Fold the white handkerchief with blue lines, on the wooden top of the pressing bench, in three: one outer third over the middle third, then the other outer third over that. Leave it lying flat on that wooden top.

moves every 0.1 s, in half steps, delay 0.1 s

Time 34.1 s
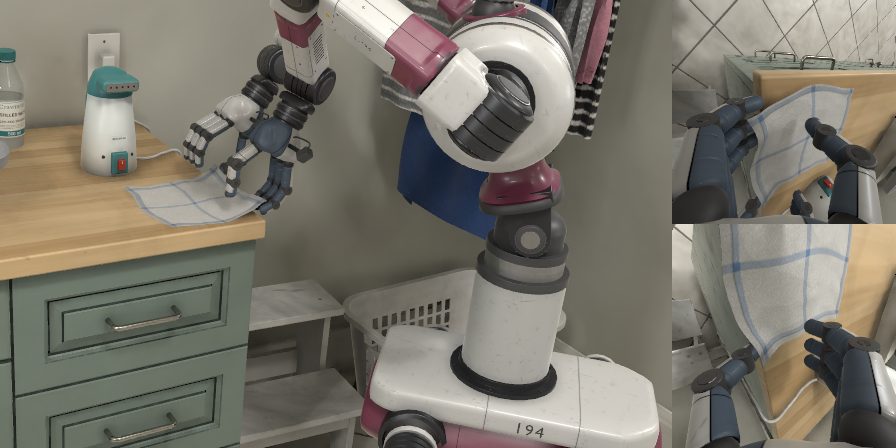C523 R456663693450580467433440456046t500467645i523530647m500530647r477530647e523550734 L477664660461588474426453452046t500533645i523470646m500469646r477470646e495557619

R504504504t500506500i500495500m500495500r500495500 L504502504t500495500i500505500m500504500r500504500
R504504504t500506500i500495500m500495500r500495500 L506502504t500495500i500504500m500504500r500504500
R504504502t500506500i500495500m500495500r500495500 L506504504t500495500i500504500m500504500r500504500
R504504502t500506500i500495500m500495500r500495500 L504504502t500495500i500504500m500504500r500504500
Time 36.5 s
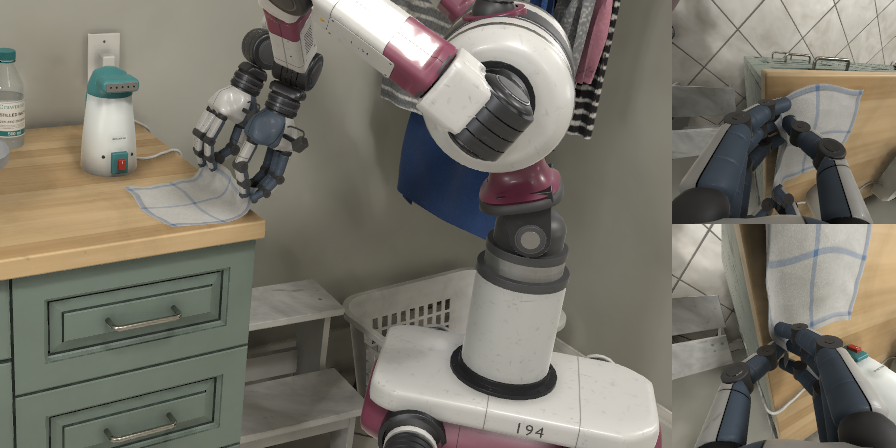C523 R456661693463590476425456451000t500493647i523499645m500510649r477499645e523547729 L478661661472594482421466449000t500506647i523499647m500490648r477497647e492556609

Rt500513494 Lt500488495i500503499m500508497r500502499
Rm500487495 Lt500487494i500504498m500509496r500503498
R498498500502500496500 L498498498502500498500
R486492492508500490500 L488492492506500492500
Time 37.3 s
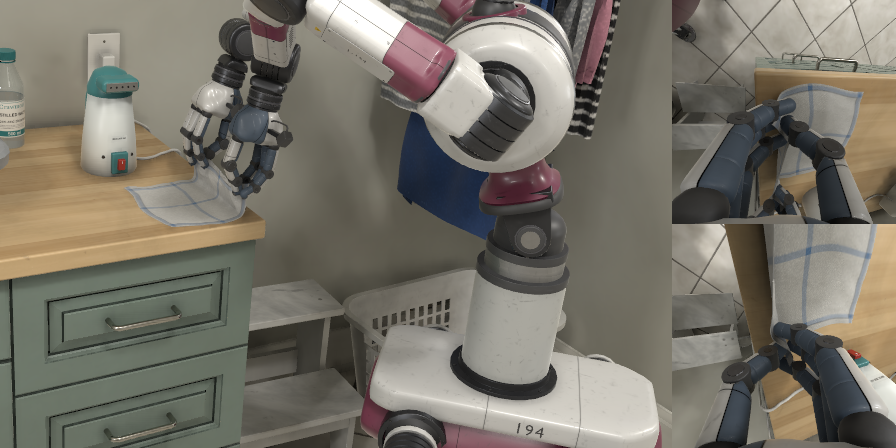C523 R451659690476596484420471447000t500495646i523498645m500511650r477498645e520549724 L473659658484598489418481446000t500504646i523503645m500489648r477499645e489558599

R464508477516500476500 L468508478516500478500
R466514477514500478500 L470512478514500480500
R470518478512500482500 L472516482510500484500
R474520482510500488500e474560470 L476520486508500488500
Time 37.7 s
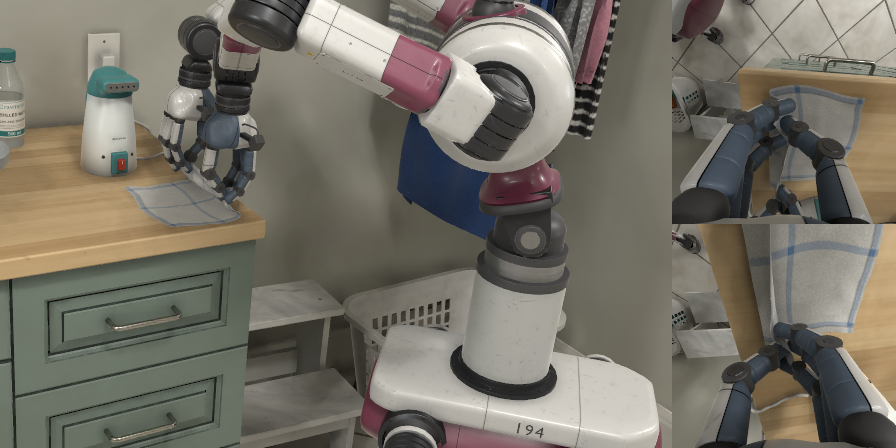C523 R444661685493600495417491445000t500496645i523498645m500511650r477498645e513559713 L467661653499600500416499445000t500504646i523503645m500488648r477499645e486565586

R480520486508500492500e478554480 L482522488506500492500
R486520490504500494500 L488520490504498494500
R490518494502500496500 L492518494502500496500
R494510498
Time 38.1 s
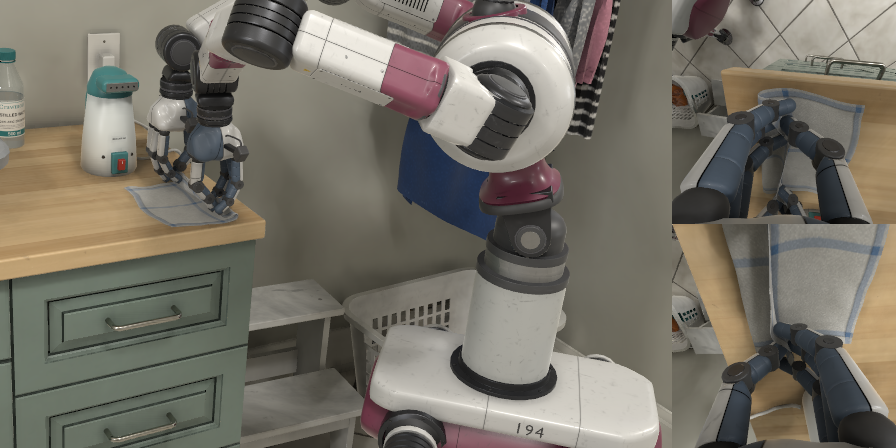C523 R440665683500600499417499445000t500496645i523498645m500511650r477498645e508571708 L464665651506600504417507445000t500504646i523503645m500488648r477499645e484571582

hold
L500500498
hold
hold
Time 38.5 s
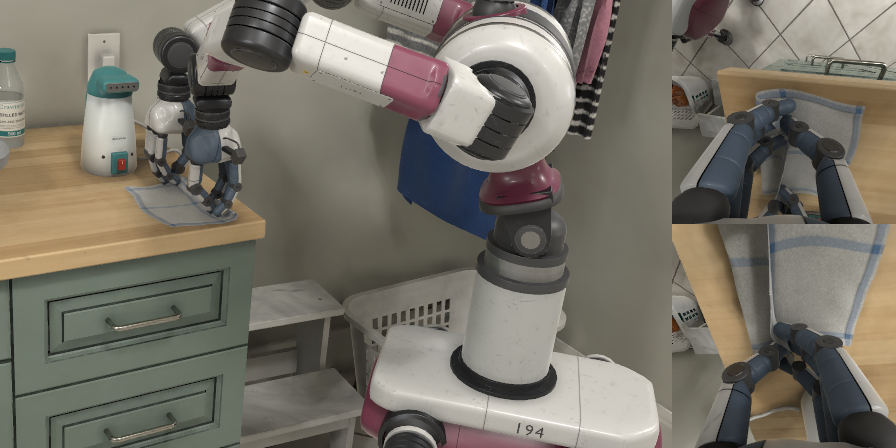C523 R440666683500600500417500445000t500496645i523498645m500511650r477498645e507573707 L463666651506600504416507446000t500504646i523503645m500488648r477499645e483572582

hold
R498498498t500509495i500501500m500488495r500501500e498506506 L498498500t500490495i500499500m500510497r500500501
R496500498t500498499i500511502m500498497r500511502e494512506 L496498498t500502498i500488502m500501499r500490502
R494500498t500480500i500522502m500512497r500526503e496512504 L496500498t500520500i500474503m500487499r500481502
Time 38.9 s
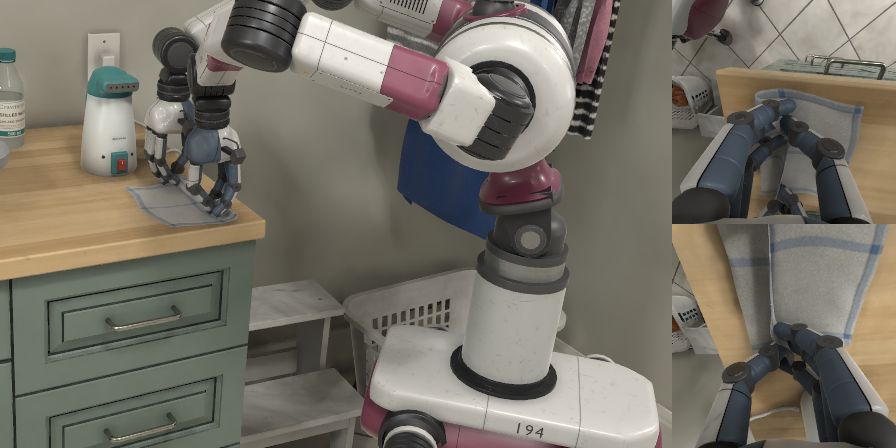C523 R440665682500600500417500445000t500496645i523499645m500512650r477498645e507573708 L463665651506600504416507446000t500504646i523503645m500488648r477499645e483572581

R494498496t500471500i500526501m500515497r500530502e496510502 L496498496t500525500i500471502m500480499r500470501e498508492
R494494494t500472500m500519499r500522501e498508498 L494494496t500527499m500481499r500476500e498504492
R494494496t500482499i500517500m500514499r500515499e498506496 L492494496t500518499i500484499m500488499
R492488496e498502494 L492490496
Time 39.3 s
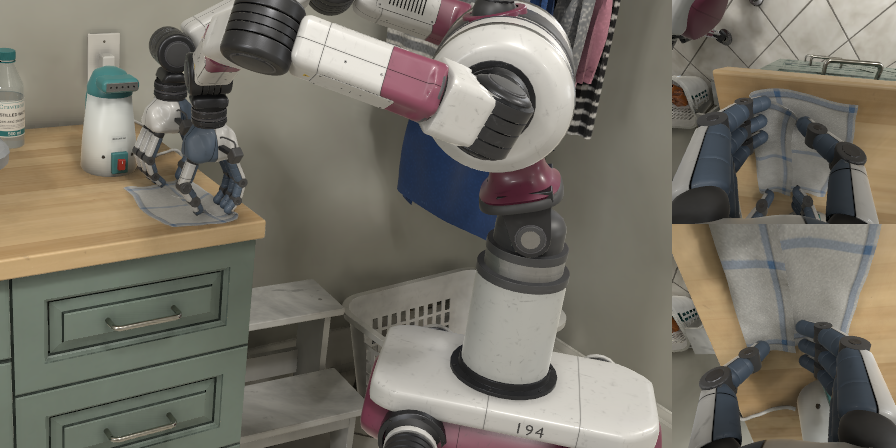C523 R438665682500600500417500445038t500471645i523524646m500527647r477526647e507575708 L462665650506600504416507446038t500527645i523475647m500471647r477472647e483573580

R494484496m500504500e498500494 L494484494r500497500
R494478494t500499500r500502500e500496494 L494478494
R494470496 L494470498
R502464504498500502500 L496464500
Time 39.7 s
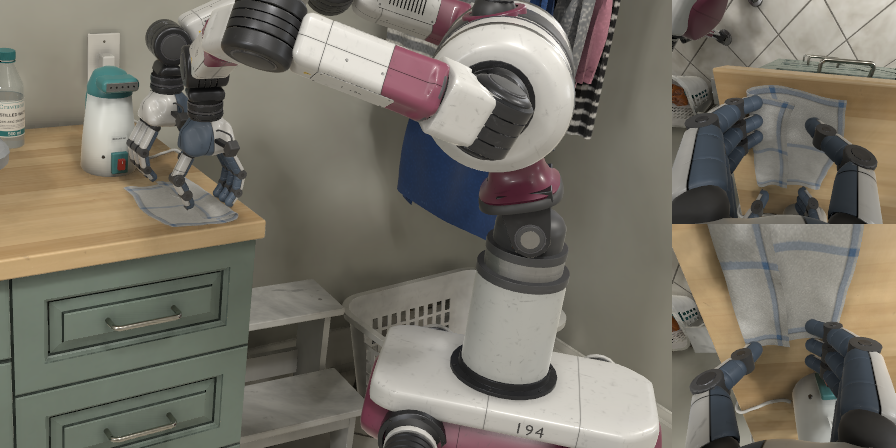C523 R437661681500600500417500445049t500466645i523532647m500532647r477532646e507575707 L460661649506600504416507446048t500534645i523468646m500468646r477468647e484571579

R512464516496500506500 L496462502
R526472532492500514500 L498470506
R539482545486500520500 L500478510
R547490553484500524500e549418577 L502486512
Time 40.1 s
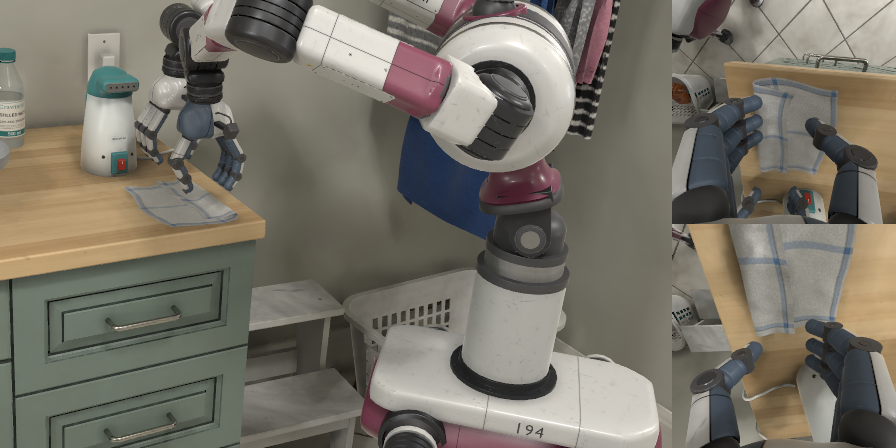C523 R440654685492600496417491445049t500466645i523532647m500533647r477532646e510565713 L460654650506600504416507446048t500534645i523468646m500468646r477468647e485568579

R549492557482500524500e555426571 L502492514498500502500
R551492561480500526500e559438581 L500496512
R553490565480500530500e563456593 L496496514498500504500
R555496567478500530500e565472599 L484500516498500504500
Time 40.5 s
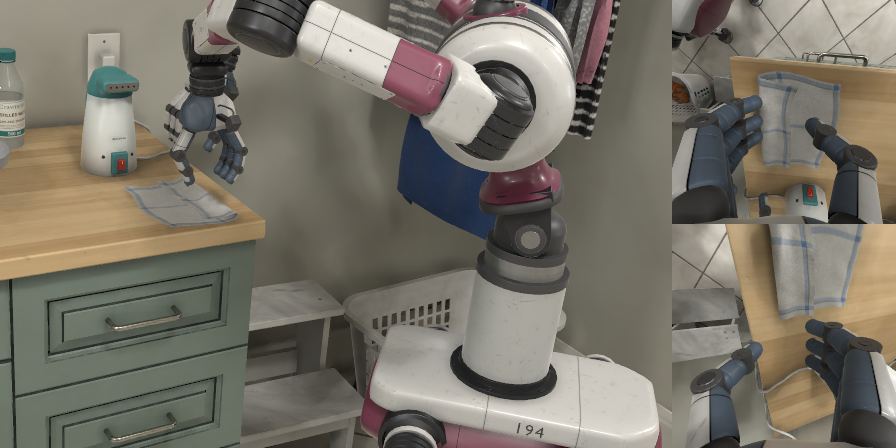C523 R450652697473595483421468448049t500466645i523532647m500533647r477532646e522549730 L460652652505600503416506446048t500534645i523468646m500468646r477468647e485566581

R551494565476500532500 L468498520496500506500
R547496555480500528500 L468500518496500506500
R535498543484500522500 L470502514
R516500524490500512500 L478502506498500504500
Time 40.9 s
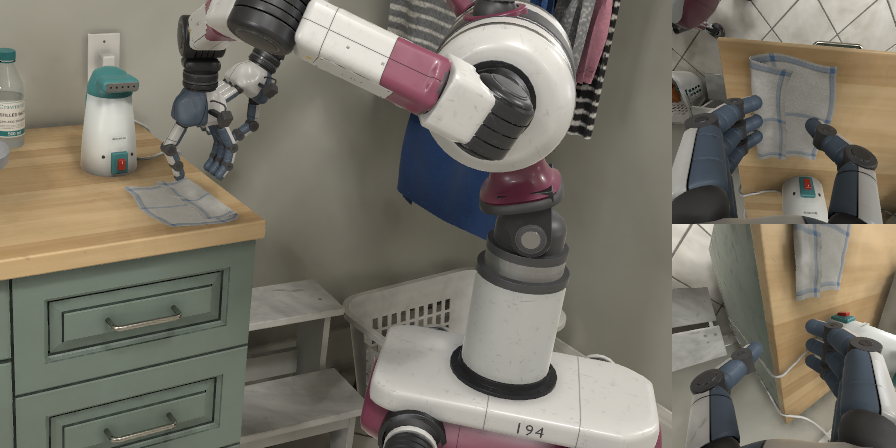C523 R460651710453583469431444455049t500466645i523532647m500533647r477532646e536545749 L454652656501600500416501445048t500534645i523468646m500468646r477468647e485567587

hold
hold
R500500498502500500500
R500502500
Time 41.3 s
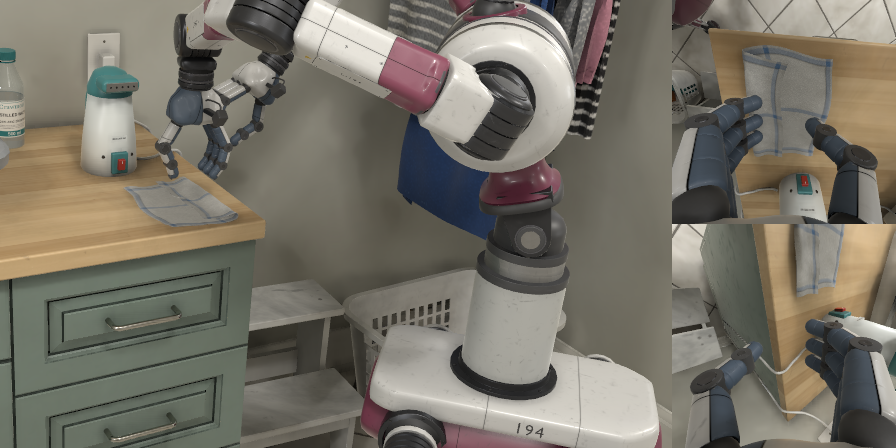C523 R461651712450580467433440456049t500466645i523532647m500533647r477532646e539546755 L452652657500600500416499445048t500534645i523468646m500468646r477468647e485567589

L500502500
hold
L500502502
L494510510
L488520520
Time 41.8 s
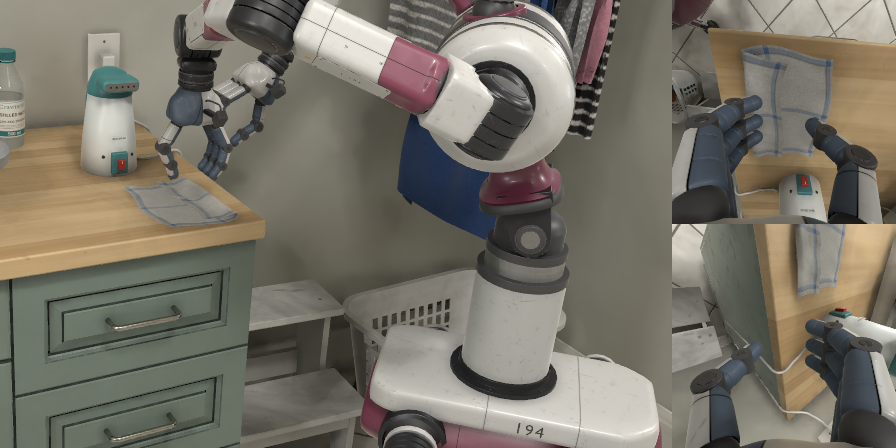C523 R461651712450580467433440456049t500466645i523532647m500533647r477532646e539546754 L452652657500600500416499445048t500534645i523468646m500468646r477468647e485567589

L486530524
L486536524
L490536518e492532518
L494536512
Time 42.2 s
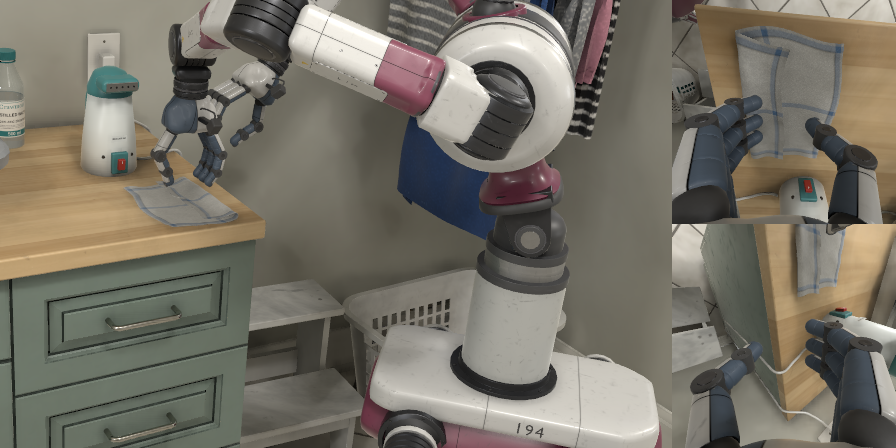C523 R461651712450580467433440456049t500466645i523532647m500533647r477532646e539546754 L450658661500600499416500445048t500534645i523468646m500468646r477468647e483572595

L496532506
L498530502
L500526500
L500520498
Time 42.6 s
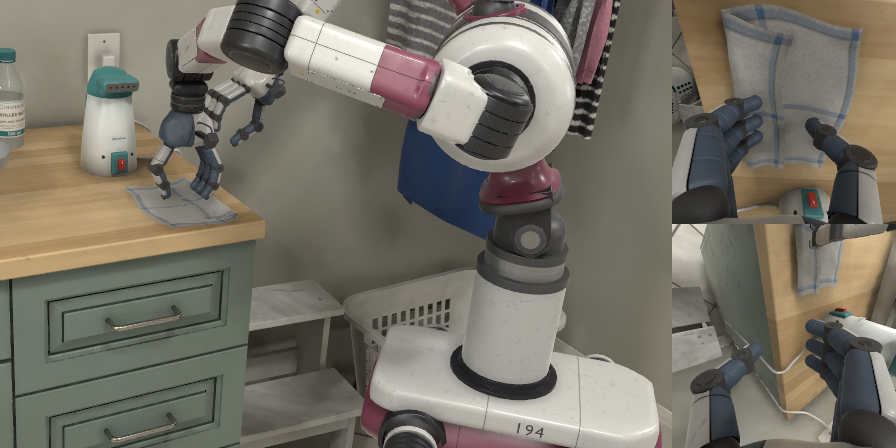C523 R461651712450580467433440456049t500466645i523532647m500533647r477532646e539546754 L449665663500600500416500445048t500534645i523468646m500468646r477468647e482577597

L500510500
L500506500500496500500
L500506500500480500500
L500506500500460500500i500499501m500499501
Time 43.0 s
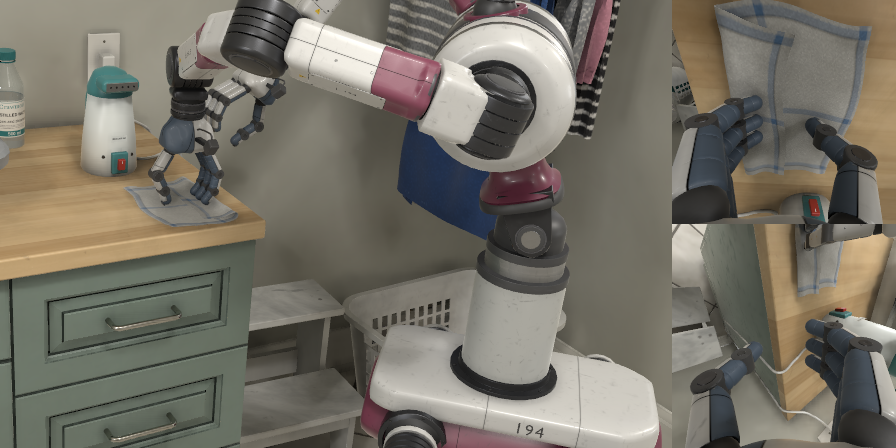C523 R461651712450580467433440456049t500466645i523532647m500533647r477532646e539546754 L449667663500600500417500445048t500534645i523468646m500468646r477468646e482578598

L500506500500440500500
L500506500498426500500e502492508
L500506500498420500500
L500506500498418500500
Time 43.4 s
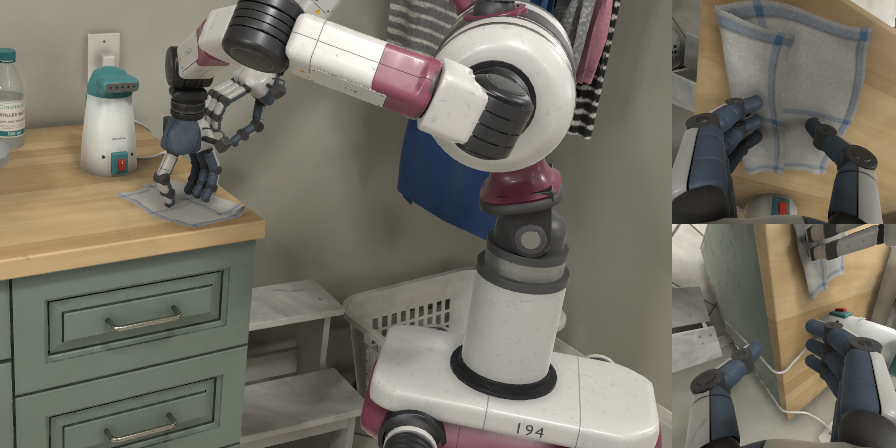C523 R461651712450580467433440456049t500466645i523532647m500533647r477532646e539546754 L449667663500600501444501417048t500534645i523468646m500468646r477467646e482576599

L498506500498418500500m500498501
L500506500498418500500e506490514
L500506500498418500500i500498501
L500506500498418500500
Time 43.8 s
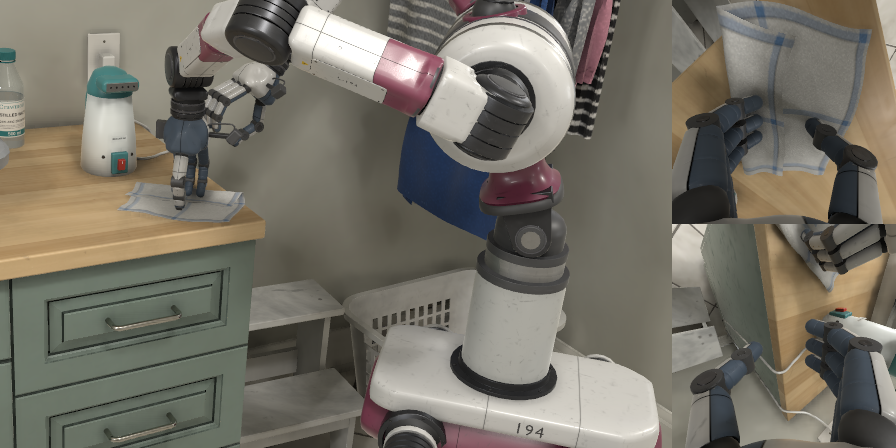C523 R461651712450580467433440456049t500466645i523532647m500533647r477532646e539546754 L449667663500600501499501400048t500534645i523468647m500468647r477467646e483573601

L498506502498418500500
L498506502498418500500e506488518
L500506500498418500500i500498500
L500506500498418500500m500498500
